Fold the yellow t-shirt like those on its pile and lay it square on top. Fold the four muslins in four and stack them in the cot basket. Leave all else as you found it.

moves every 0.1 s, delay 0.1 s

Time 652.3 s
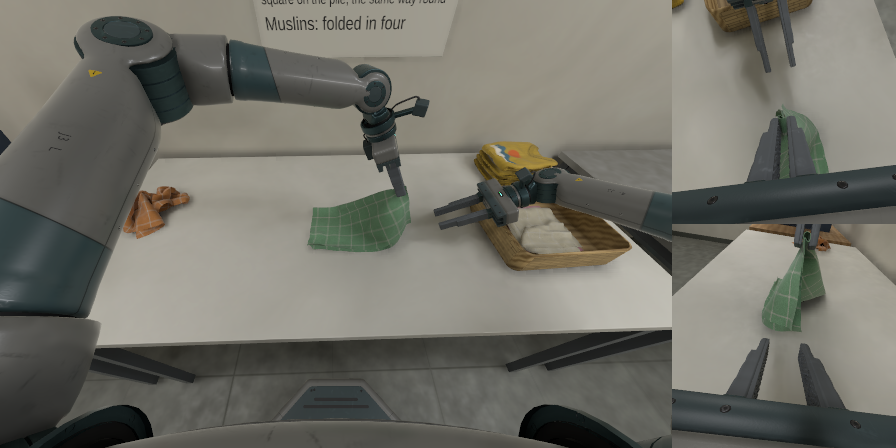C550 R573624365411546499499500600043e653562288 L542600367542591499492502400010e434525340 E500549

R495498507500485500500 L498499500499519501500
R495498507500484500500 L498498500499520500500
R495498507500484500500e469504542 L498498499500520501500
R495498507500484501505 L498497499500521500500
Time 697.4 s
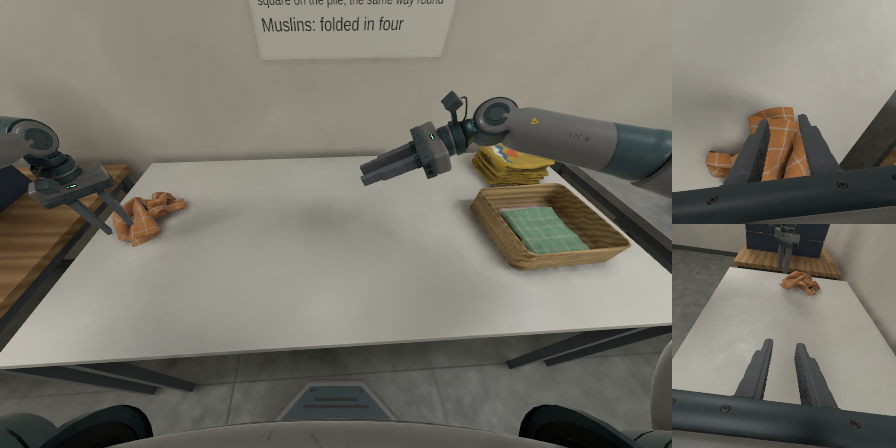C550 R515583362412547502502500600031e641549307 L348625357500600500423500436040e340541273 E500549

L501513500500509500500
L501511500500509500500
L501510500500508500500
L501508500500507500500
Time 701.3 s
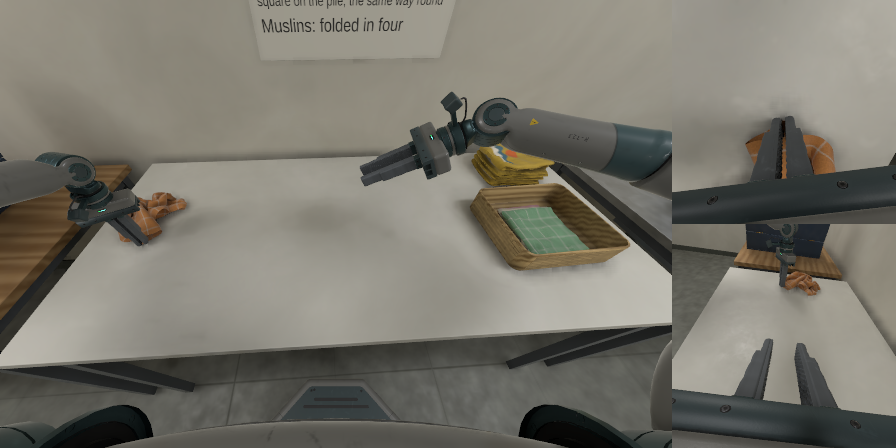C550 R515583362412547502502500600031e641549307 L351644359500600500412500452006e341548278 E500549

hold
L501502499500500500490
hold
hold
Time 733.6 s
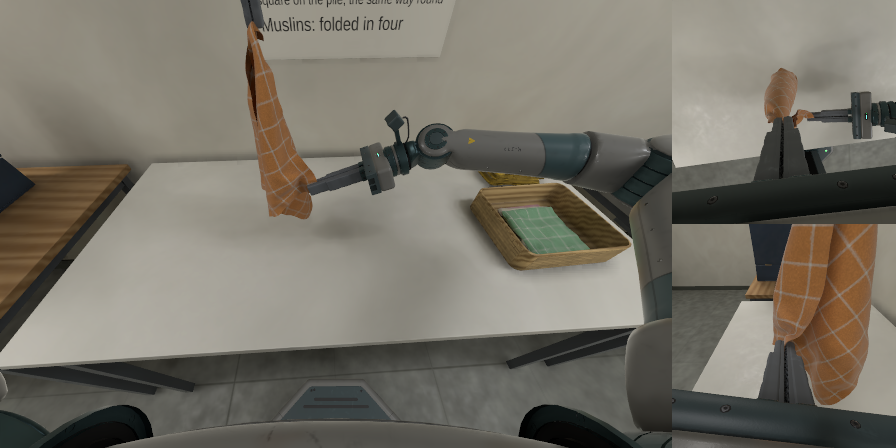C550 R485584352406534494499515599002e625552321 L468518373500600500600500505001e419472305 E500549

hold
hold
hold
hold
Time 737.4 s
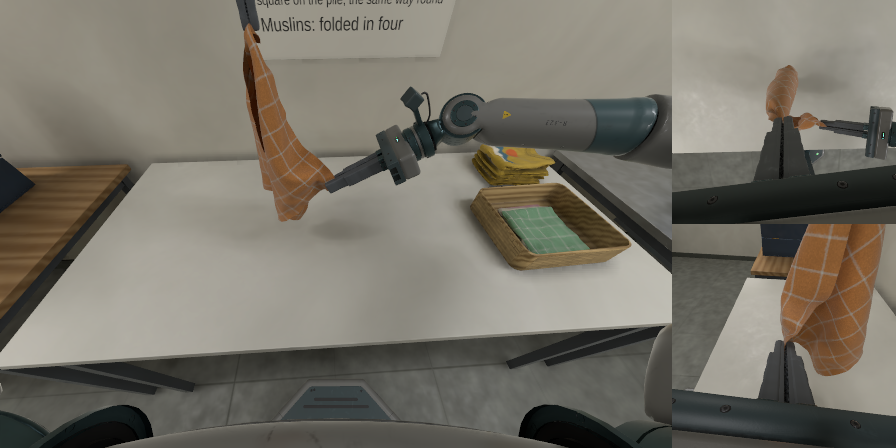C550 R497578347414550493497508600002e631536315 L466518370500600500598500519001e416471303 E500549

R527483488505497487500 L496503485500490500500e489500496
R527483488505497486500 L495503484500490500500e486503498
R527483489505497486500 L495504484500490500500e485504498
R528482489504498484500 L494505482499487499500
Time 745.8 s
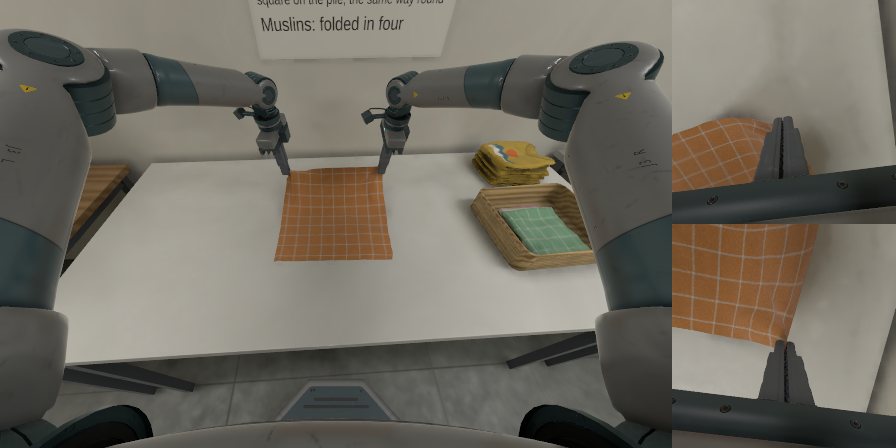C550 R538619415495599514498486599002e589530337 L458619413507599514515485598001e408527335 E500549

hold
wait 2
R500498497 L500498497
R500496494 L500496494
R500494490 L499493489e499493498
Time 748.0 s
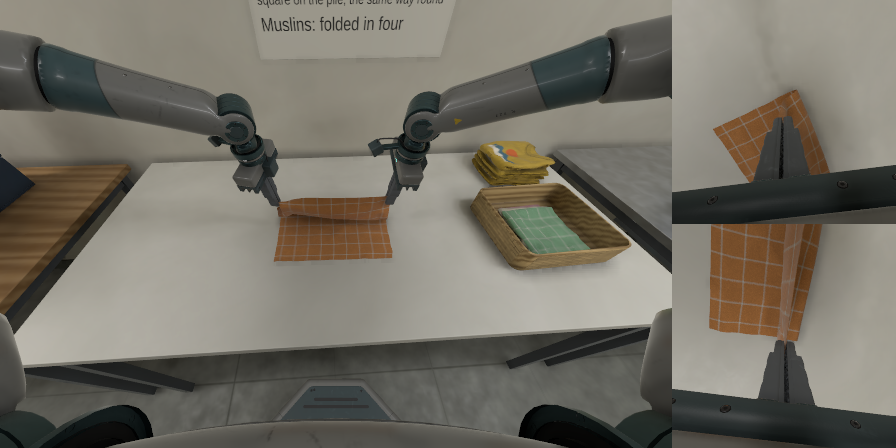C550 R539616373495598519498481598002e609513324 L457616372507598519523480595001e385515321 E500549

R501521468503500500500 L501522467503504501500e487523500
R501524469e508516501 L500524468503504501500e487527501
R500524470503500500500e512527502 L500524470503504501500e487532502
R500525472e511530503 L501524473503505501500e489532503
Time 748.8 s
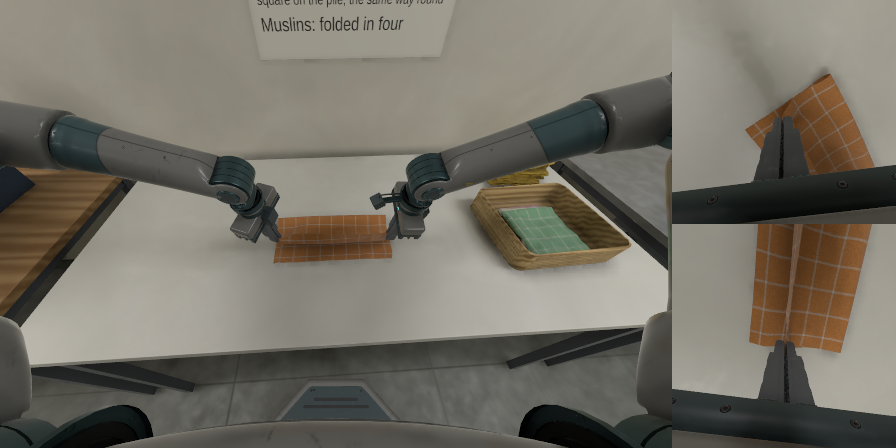C550 R539632354494597525498475597002e617526324 L457632353506596526534474590001e376533320 E500549

R500515490502500500500 L500515491502502500500e498521501
R500510494 L500511494e498521500
R501507496501500500500 L500507496e496517499
L500503497501501500500e498513499
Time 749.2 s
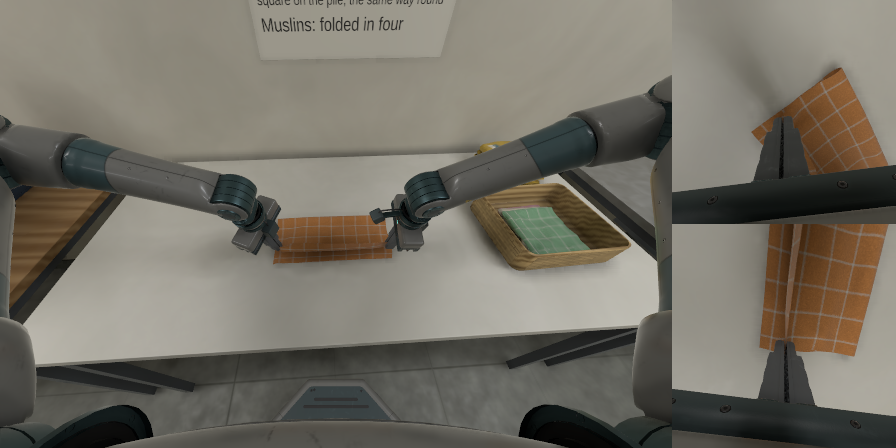C550 R539638352494596527498473596002e617531325 L457638350507596527536472589001e375541321 E500549

R500501498
hold
hold
hold
R500501498 L500501499498499501500
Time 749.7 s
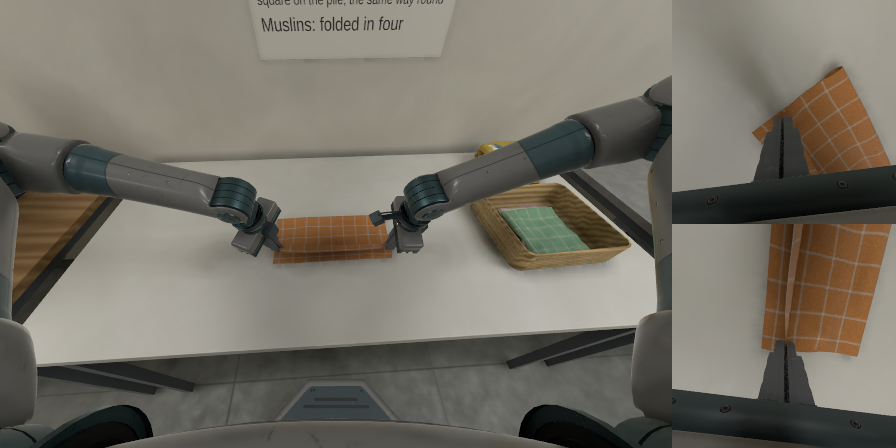C550 R539638351495596527498473596002e616532326 L457638350507596528537472589001e374544320 E500549

R500504496 L500502498496499502510
R500505494 L501503497493499502509
R501504494500500500510 L501502497491499501511
R501503494498500500500 L501501498489498500500
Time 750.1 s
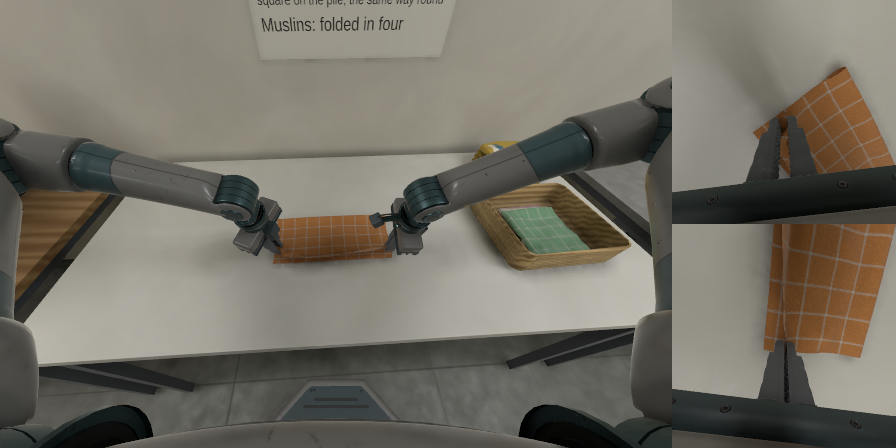C550 R539639351495596527498473596002e616533326 L457639350506597525536475590011e375544321 E500549

R501502494494500500513 L500501499488497499510
R500501494490500500500 L501501500488497499500
R500500493488500500506 L501501500488497499505
R500500492486500500500 L501502500488498499500
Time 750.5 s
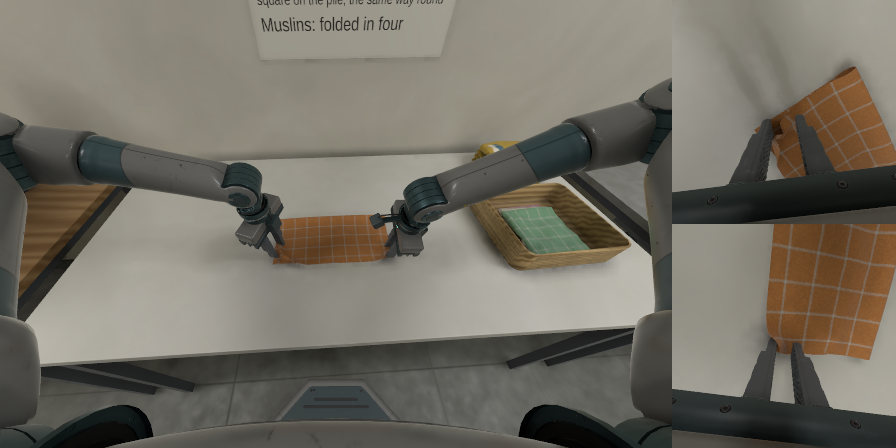C550 R539641349495597522498478598020e616533326 L457640349505599510533488594032e377543322 E500549

R500500491485500500500 L501502499489498500500
R500499491484500500500 L501502497490498500500
R500499490484499499500e492500505 L500501495491497500500e508501505
R500499489484499499500e493501505 L500500492493497500500
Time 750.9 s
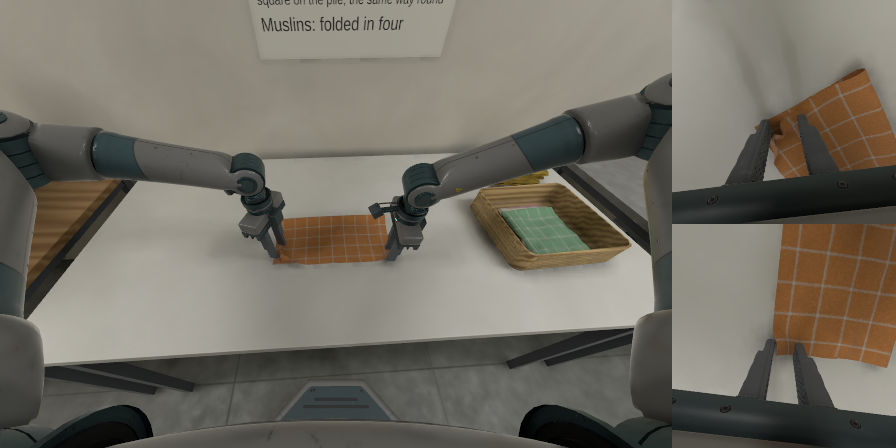C550 R539641346495600504498495600026e615532326 L458641349505600497531501595037e379544324 E500549

R499499488485499500500 L500499488495497500500
R499499488487500500500 L500499485497497500500
R500500489490500500500 L500499483
R501500490493500500500 L500499482500497501500
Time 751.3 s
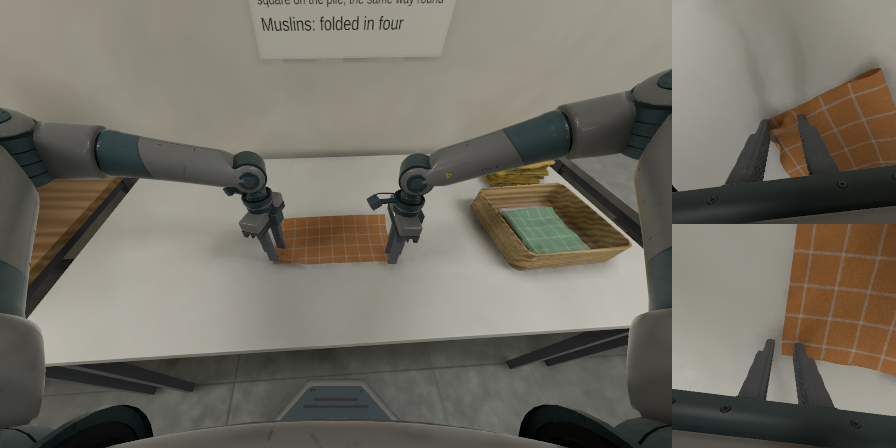C550 R539641342495599486497514599026e613533328 L458641346506599490528508596037e379543324 E500549

R501500491495500500500 L500499481
R501499493 L500499482500498500500
R500498494 L500498483
R500497496 L500498484
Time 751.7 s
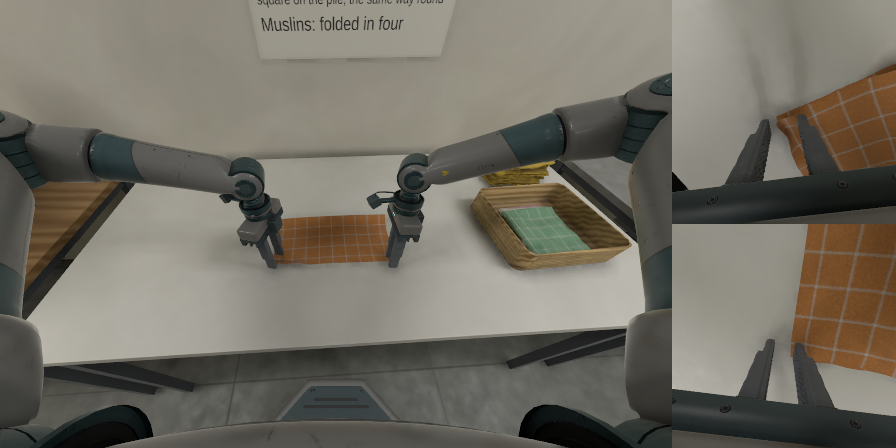C550 R539641340495598479497521598026e613534328 L457641340505599490525508597037e378544323 E500549

R500495497 L501497486
R500489498501500500500 L501492489500502500500
R500482499502500500500 L501485492500503500500
R500475499504500501500 L500477495501506500500
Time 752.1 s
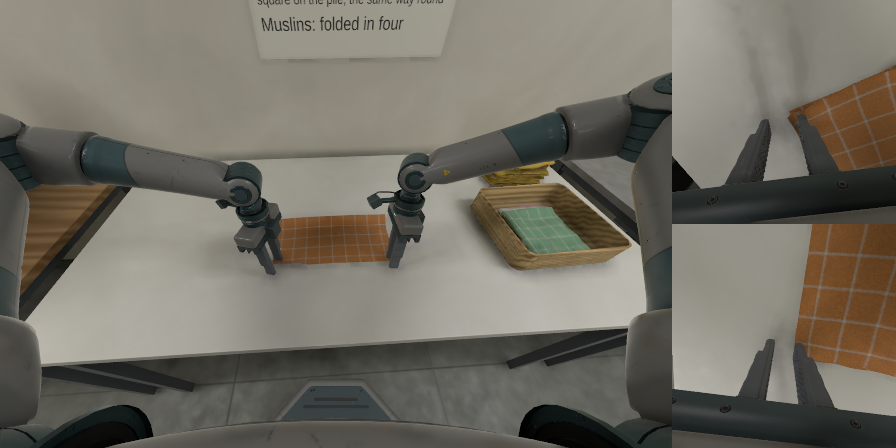C550 R539639339495598479497521598026e613533328 L458640335506599490525508597037e377543322 E500549

R501471499504500502500 L501473498501508500500e499483498
R503470501505501504500 L502470501502511499500e502480498
R506470503505501506503 L504470504502513499500
R510472506505501507500e527490478 L507471509503514499500
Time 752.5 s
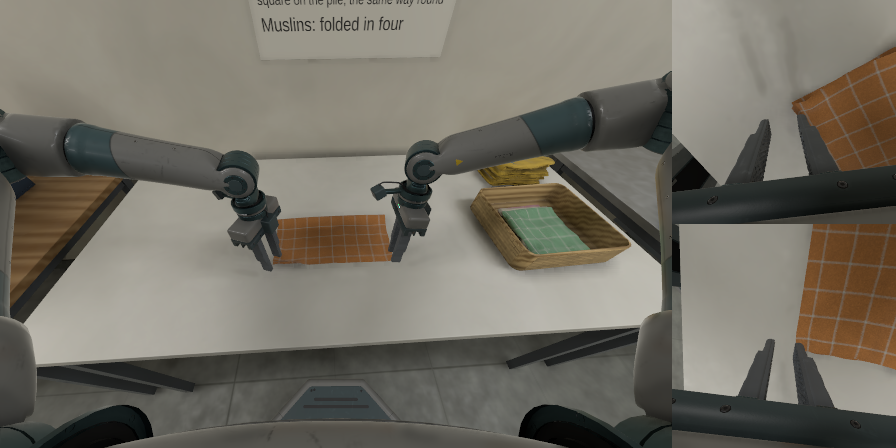C550 R540631339493598484497516599026e617528324 L458632335505599491533507594037e376538321 E500549

R513473508504501508500e528493477 L510471513503514499500
R514476509504501507500 L511474515503513499500
R514481509504501506500 L510477515503512499500
R511486507503500505500 L508483512502509500500
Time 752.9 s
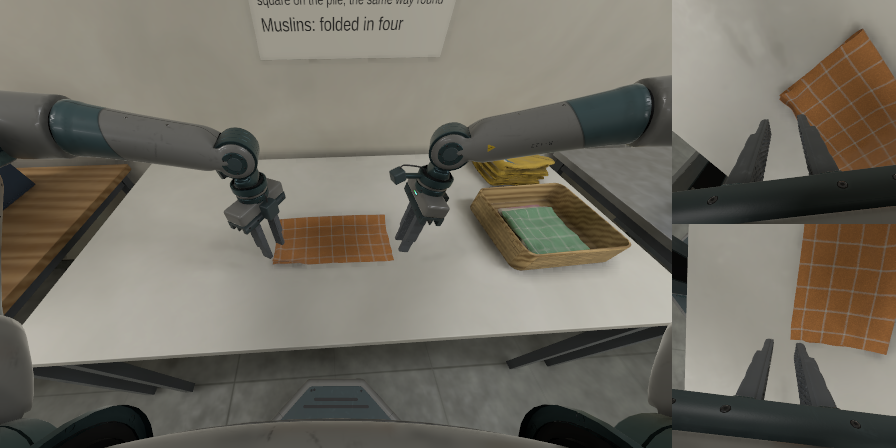C550 R543622342484598489497510599029e627525316 L460622339506600493548503588037e378532322 E500549

R508490505502500503500 L505489508502506500500
L503494504
L501497501
hold
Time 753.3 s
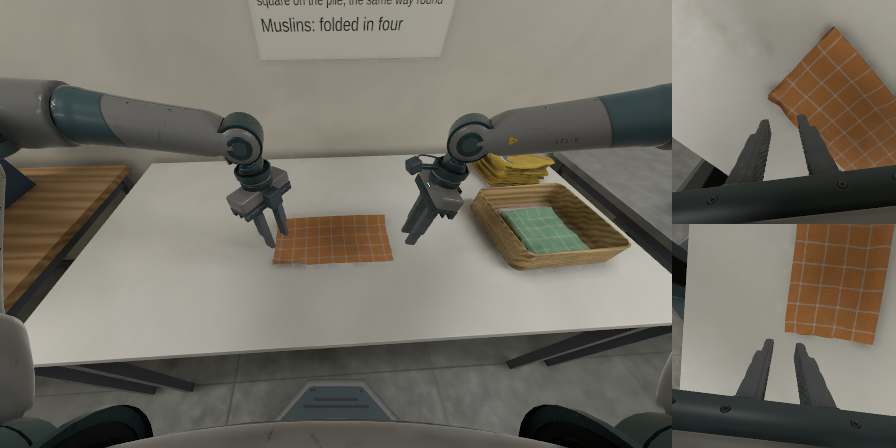C550 R546618344480598493497507600029e632525312 L463618342505600495556501583037e380530323 E500549

hold
R500499499500500501500 L500502499500504500497
R501499499 L499504500500508500500
R502499500 L499507501501513500500
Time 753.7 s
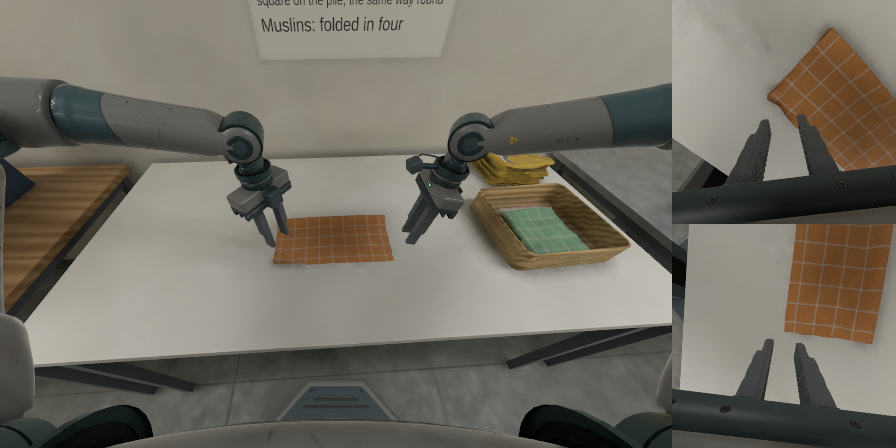C550 R547618344480598492497507600029e632525311 L463618343505600495556501583037e380530323 E500549

R503499501501500501500 L499508501502515501500
R503498501501500501500 L499509501502517501500
R503498501501500502500 L499509501502517501500
R503498501 L499509501502519501500
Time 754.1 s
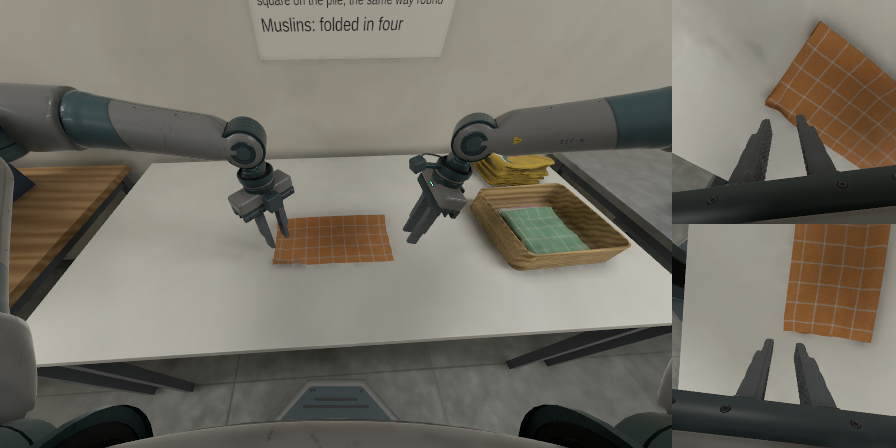C550 R547618344478597493497507600029e633526310 L463621343504600496569500572034e381532324 E500549

R504498501501500502500 L499510501502520501500
R504498501501500502500 L499510500502521501500
R504498501 L499511500502521500497
R504498501500500502500 L499511500502521500500e504506503
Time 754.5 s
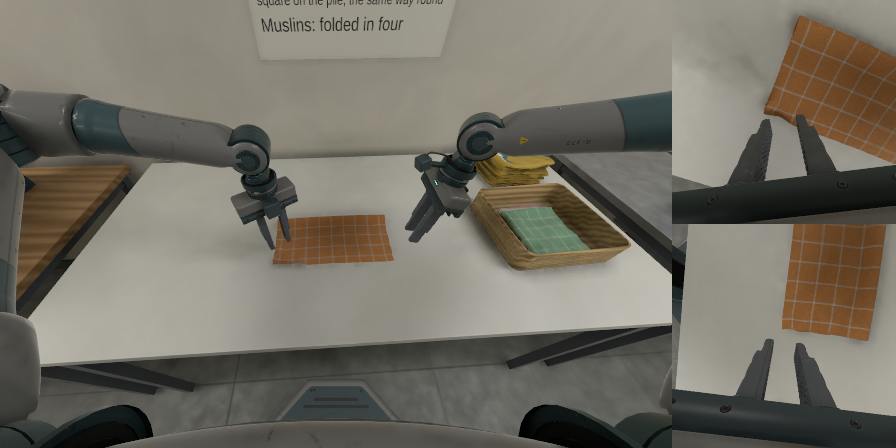C550 R549617345476597494497506600029e636527308 L462624344502600497583500556034e382535325 E500549

R504498501500500502500 L499511499502520501500
R505498501501500502500 L499511499502521501500
R505498502501500502503 L500511499502520501500
R506498502501501503500 L500514499501518500500
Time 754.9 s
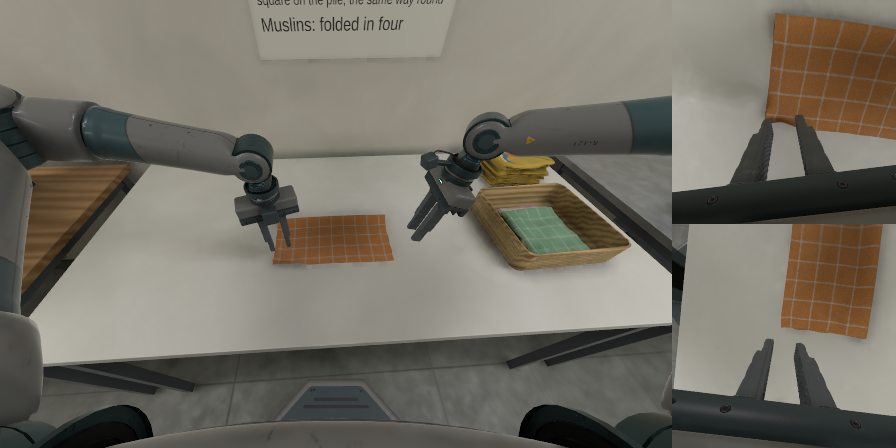C550 R550617346474596494497505600029e638528306 L462628344501600499595500531031e383536326 E500549

R507497503501501503500 L500518498501514500500
R508497504501500504500 L500522497501512500500
R509497504502500504500 L500522495501510500500
R509497504502500504500 L500521493500508500500
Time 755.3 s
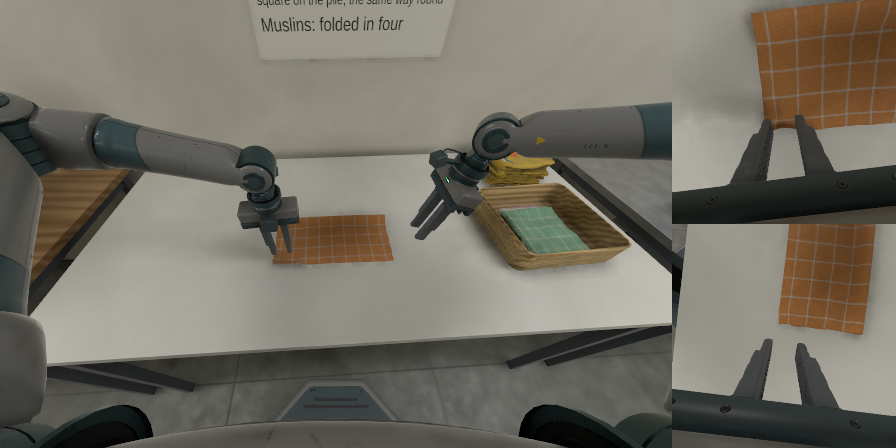C550 R552616347471596495498504600032e641530304 L462633344500600500599500514031e383540327 E500549

R509497504502501504500 L500517492
R508497504501500504500 L500514492
R509497504501500504500 L499511493e503504502
R508497504501500504500 L499507495500500500497e501503501
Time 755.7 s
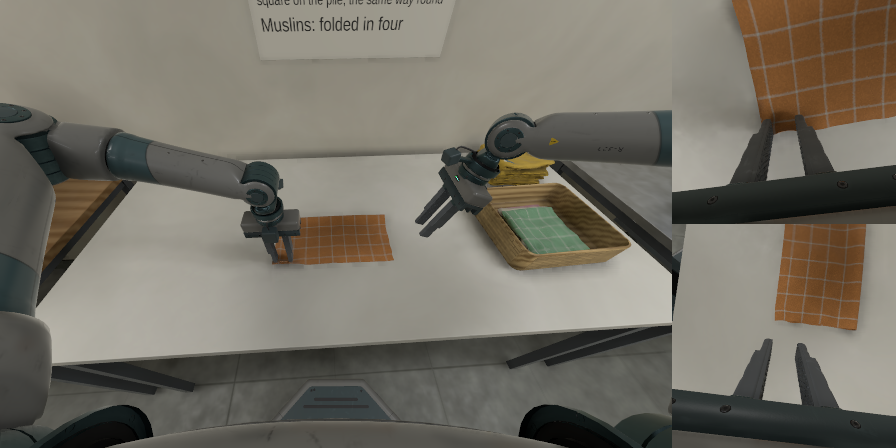C550 R556615349465594497498502600032e644532299 L462641341500600500600500505031e384544327 E500549

R508497504501501504500 L500505496e501503501
R506497503501501503500e505503494 Le501503500
R505497502501500503500e504502495
R503498501 L499497499
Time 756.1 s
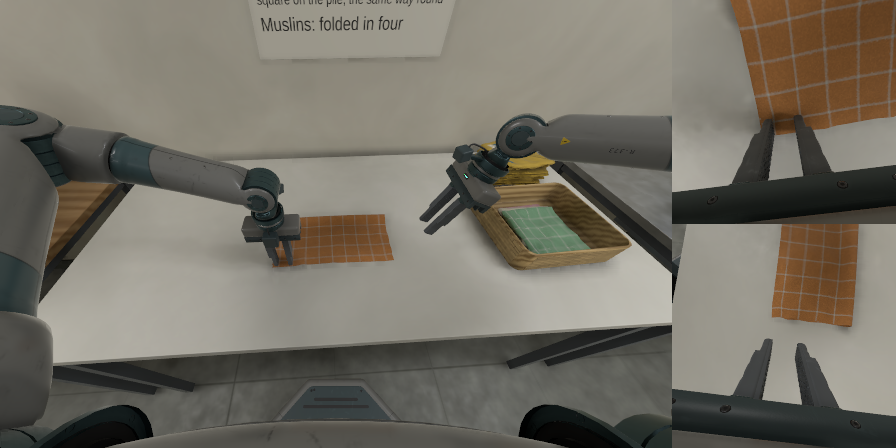C550 R559614351461592498498501600032e647534296 L462643340500600500600500505028e384545328 E500549

R502499500 L499495499
L499494499
hold
hold
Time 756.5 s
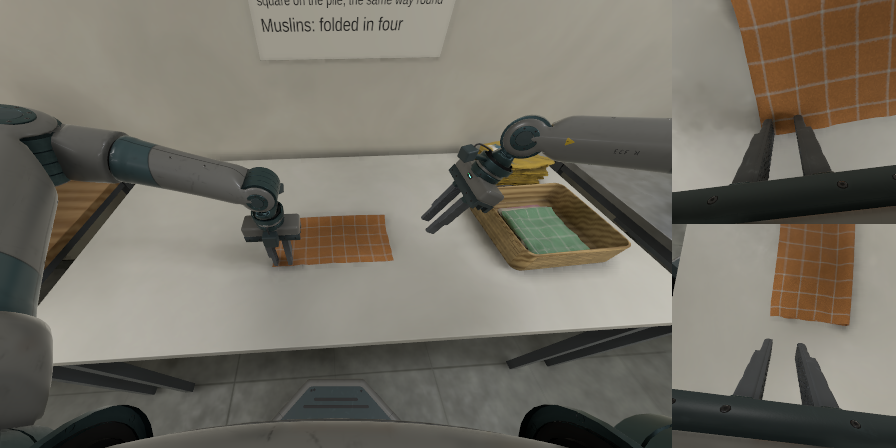C550 R560615351459591499498500600032e648534295 L462642340500600500600500505028e384545328 E500549

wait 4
L499499500
hold
hold
L499500499
hold
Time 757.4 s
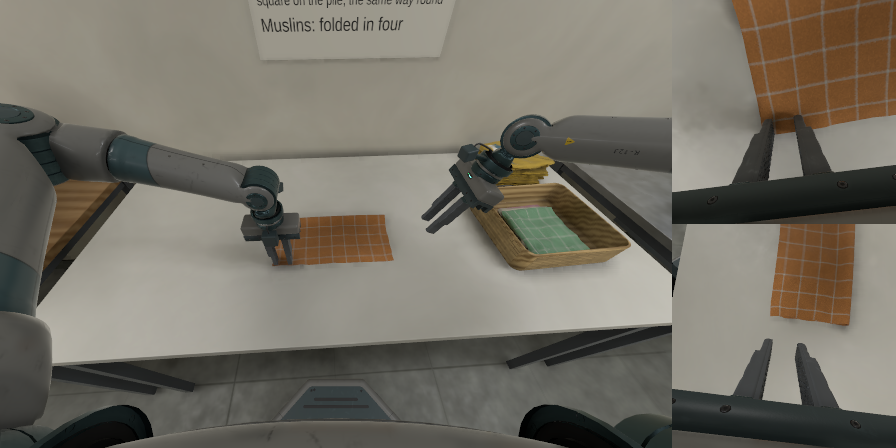C550 R560614351460591499498500600032e648534295 L462642340500600500600500505028e384544328 E500549

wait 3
R500499499 L500498499
R501499500500500501500 L500495499500501500500
R502499501 L500490499501503500500
R505498503500500503500 L500482500501505500500
R507497505501500504503 L501476502500508500500
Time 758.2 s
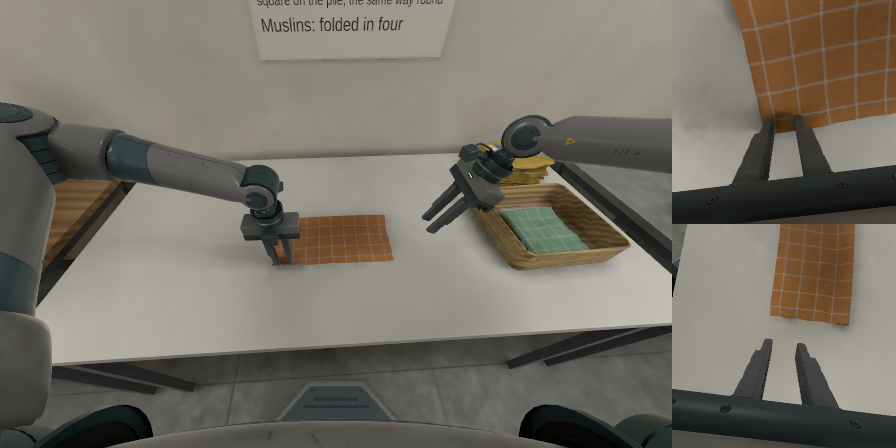C550 R560614351459591499498500600032e648535295 L462641340500600500600500504028e384544327 E500549

R508497506501500505500 L503475503500510500500
R507497505500500505500 L504479504500511499503
R507498505500500504500 L506482504500512499500
R507498505500501504500 L506484505500513499500
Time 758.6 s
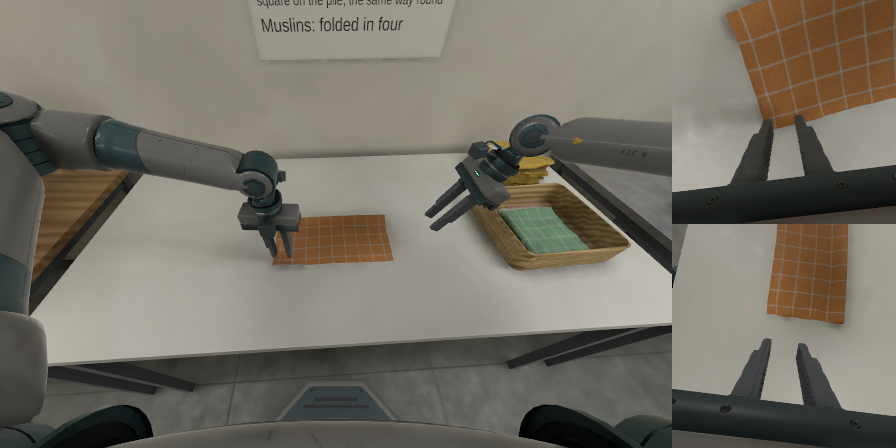C550 R562614353455589499497500600035e650537292 L463634341500600500600500495031e383539327 E500549

R507497505500500504500 L509484506501513499500
R507497505500500504500 L512485508501513499500
R507497504500500504500 L514485509501513499500
R507498504500500504500 L515486509500513499503
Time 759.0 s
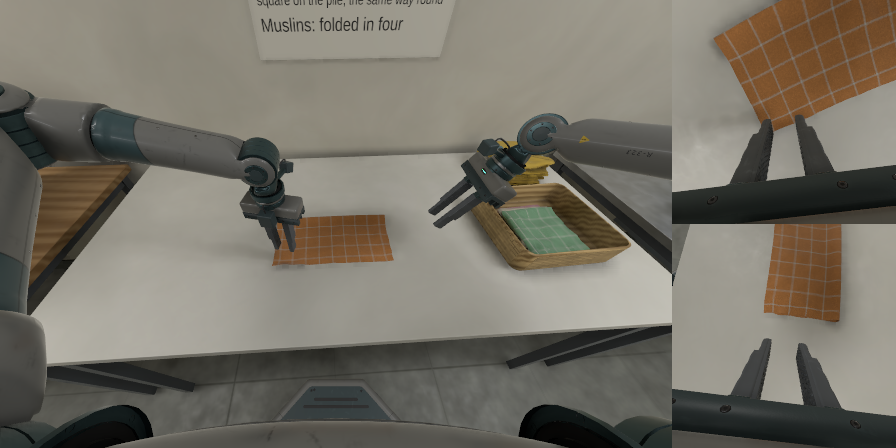C550 R565613356450587499498500600035e651539291 L466628344502600501598498478031e385536327 E500549

R507498505500500504500 L516486510501514499500e513491506
R507497505500500504500 L518486511501513499500
R507497505500500503500 L519487512501513499500
R507497504500500503500 L521487512500513499500
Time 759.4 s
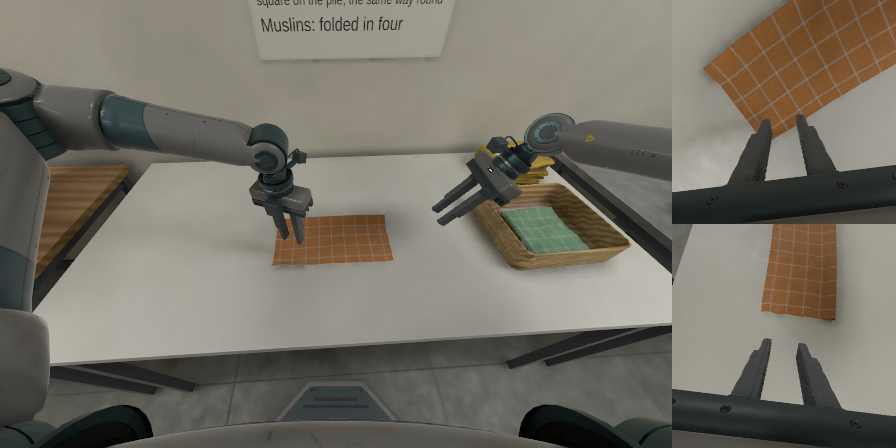C550 R568613358446584499498500600035e652541289 L472623348503600501593498463034e390533329 E500549

R507498504500500503500 L521489512500514498500
R506498504500500504500 L521490513501514498500
R506497504500500504500 L521491512501513498500
R506497504500500504500 L522492512501513499503
